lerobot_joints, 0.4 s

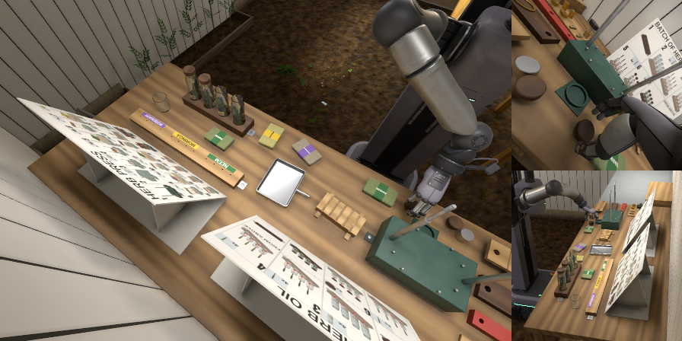R joints 120 21 58 120 65 64 -73, 453 29 39, 0 0 -100, 100 0 0, 50, tips 12 8 105, 20 70 105, 5 71 105, -8 34 55. Torso joints 660. Base. Camera 897 -183 652, -40 -28 -87, -57 82 0
{"j1.pos": 120.3, "j2.pos": 21.2, "j3.pos": 57.5, "j4.pos": 119.9, "j5.pos": 65.2, "j6.pos": 64.0, "j7.pos": -73.4, "grip.pos": 62, "thumb_x.pos": 12.3, "thumb_y.pos": 8.2, "thumb_z.pos": 104.6, "index_x.pos": 20.0, "index_y.pos": 70.4, "index_z.pos": 105.3, "middle_x.pos": 4.9, "middle_y.pos": 70.9, "middle_z.pos": 105.3, "ring_x.pos": -8.1, "ring_y.pos": 34.1, "ring_z.pos": 54.9, "t1.pos": 659.9, "forward.pos": 0.0, "left.pos": 0.0, "turn_left.pos": 0.0}

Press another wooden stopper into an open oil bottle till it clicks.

{"j1.pos": 118.8, "j2.pos": 20.3, "j3.pos": 56.4, "j4.pos": 119.8, "j5.pos": 63.0, "j6.pos": 63.8, "j7.pos": -71.1, "grip.pos": 62, "thumb_x.pos": 12.4, "thumb_y.pos": 7.5, "thumb_z.pos": 104.6, "index_x.pos": 20.0, "index_y.pos": 70.6, "index_z.pos": 105.3, "middle_x.pos": 4.9, "middle_y.pos": 71.1, "middle_z.pos": 105.4, "ring_x.pos": -8.1, "ring_y.pos": 34.2, "ring_z.pos": 54.6, "t1.pos": 659.9, "forward.pos": 0.0, "left.pos": 0.0, "turn_left.pos": 0.0}
